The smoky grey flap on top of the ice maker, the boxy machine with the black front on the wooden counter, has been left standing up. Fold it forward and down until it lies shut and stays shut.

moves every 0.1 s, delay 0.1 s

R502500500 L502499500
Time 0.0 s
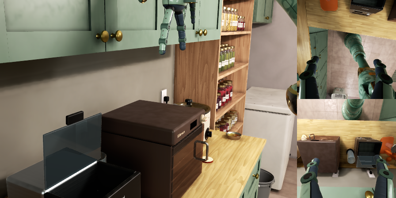C514 R528500463500600500458500409083t500451596i500549597e589470471 L510512376500600500542500591083t500550596i500451597e539472319

R497504499502500503500
R490511498504501508500
R481520497506501512500e493509506
R473528496507502515500
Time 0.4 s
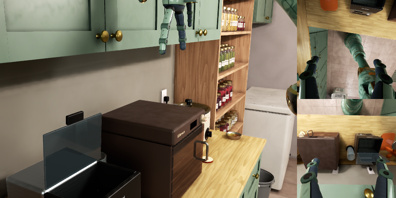C514 R524503462493600504457500410083t500450596i500549597e589471471 L511512376500600500542500591083t500550596i500451597e539472320

R468533496508502517500 L501500500
R465535496509502518500
R464535496509501518500
R465536496509501517500e477515497
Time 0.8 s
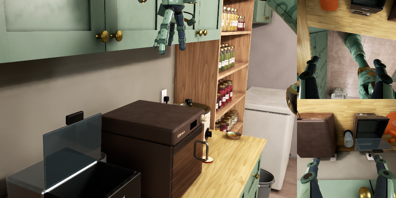C514 R509518461469593517454501411083t500450596i500549597e584475473 L510512376500600500542500591083t500550596i500451597e539472320

R465536497509502517500e474519497
R464537498509502518500e472524497
R464537500509502518500e471530497
R465536502509502518500e471533495
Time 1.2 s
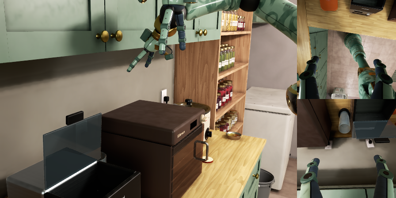C514 R492534460447580530452501412083t500450596i500549597e573482472 L510512376500600500542500591083t500550596i500451597e539472320

R465536503508501516500e471535491
R464536504506501513500e472542490
R464536506504501508500
R465536509
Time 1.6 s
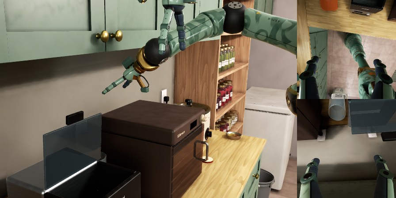C514 R476550462433564538450500413083t500450596i500549597e561498469 L510512376500600500542500591083t500550596i500451597e539472319

R469532510
R475526510
R482519509
R489513508
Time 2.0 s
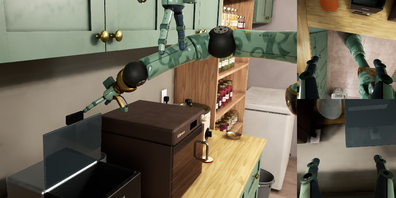C514 R462563466433563539450500413083t500450596i500549597e552514460 L510512376500600500542500591083t500550596i500451597e539472319

R495506505500500501500
R500501503
hold
hold
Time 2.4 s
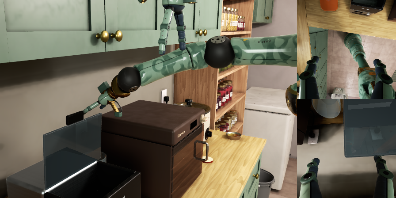C514 R459566468432562539450500413083t500450596i500549597e550520455 L510512376500600500542500591083t500550596i500451597e539472319

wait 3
R505498500
R506498500
hold
hold
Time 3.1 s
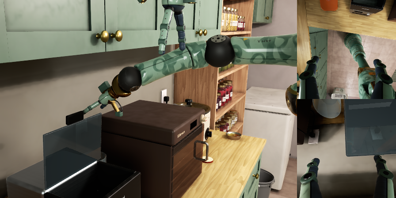C514 R460565468432562539450500413083t500450596i500549597e550520455 L510512376500600500542500591083t500550596i500451597e539472319

hold
R509503497
R516507493
R523508489499500498500
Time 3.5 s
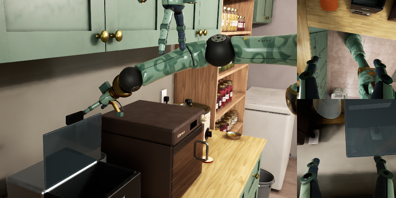C514 R461566467432562539450500413083t500450596i500549597e550519457 L510512376500600500542500591083t500550596i500451597e539472319

R529509486498500496500
R533511483497500494500
R534512482496500493500
R533516482495500492500
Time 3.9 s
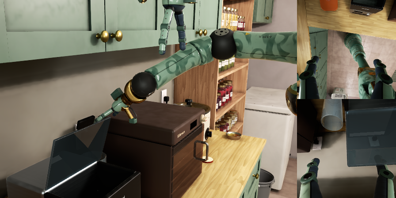C514 R471570461436567537450500413083t500450596i500549597e554515464 L510512376500600500542500591083t500550596i500451597e539472319

R532519483495500491500
R529524485495500490500
R526528487494499490500
R522532489494500490500
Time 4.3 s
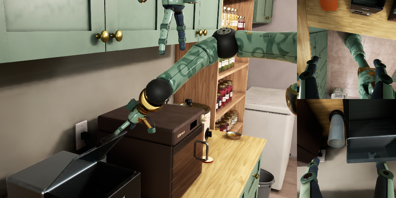C514 R484579454445577532450500413083t500450596i500549597e557516467 L510512376500600500542500591083t500550596i500451597e539472319

R518533491494500490500
R513529494496500492500
R508523497497500495500
R505517498498500497500
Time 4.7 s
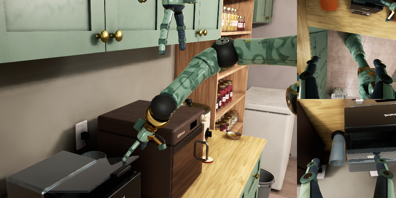C514 R492593449456586525450500413083t500450596i500549597e557523467 L510512376500600500542500591083t500550596i500451597e539472319

R504512499
R503507500
R502505500
R502503500
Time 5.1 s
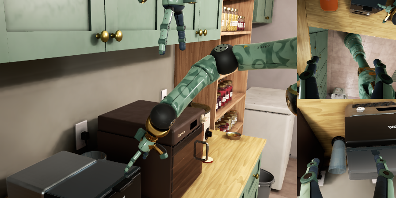C514 R493599449459588524450500413083t500450596i500549597e556526466 L510512376500600500542500591083t500550596i500451597e539472319

R502502501
R502501501
R502501500
R502501500
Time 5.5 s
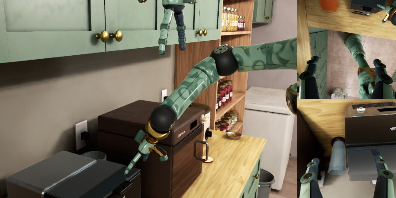C514 R493600449459588524450500413083t500450596i500549597e556527466 L510512376500600500542500591083t500550596i500451597e539472319

hold
R502501501
hold
hold
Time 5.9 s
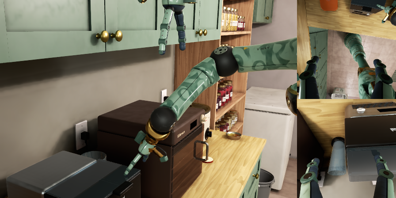C514 R493601449459588524450500413083t500450596i500550597e556528466 L510512376500600500542500591083t500550596i500451597e539472319

hold
R505490498
R509479496
R516468492e504476510
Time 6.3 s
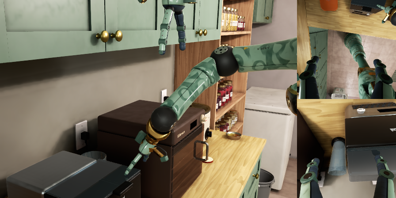C514 R493600449459588524450500413083t500450596i500550596e557527466 L510512376500600500542500591083t500550596i500451597e539472320

R524461488e506469512
R529460485
R529464485
R524473488
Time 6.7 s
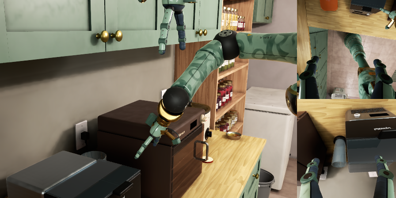C514 R502585444458588524450500413083t500450596i500550597e560515471 L510512376500600500542500591083t500550596i500451597e539472319

R518481491
R510490495
hold
hold
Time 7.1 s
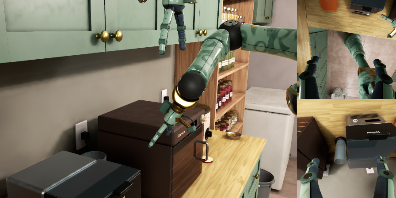C514 R509576439459588524450500413083t500450596i500550597e562510473 L510512376500600500542500591083t500550596i500451597e539472320

hold
hold
hold
R501500500
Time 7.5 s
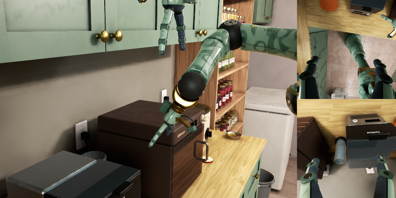C514 R509576439459588524450500413083t500450596i500550597e562510473 L510512376500600500542500591083t500550596i500451597e539472319

hold
hold
hold
hold
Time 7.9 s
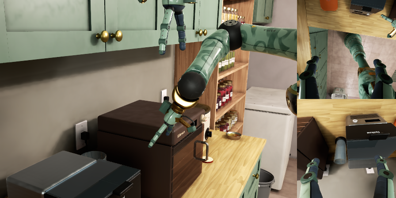C514 R509576439459588524450500413083t500450596i500550597e562510473 L510512376500600500542500591083t500550596i500451597e539472319

done
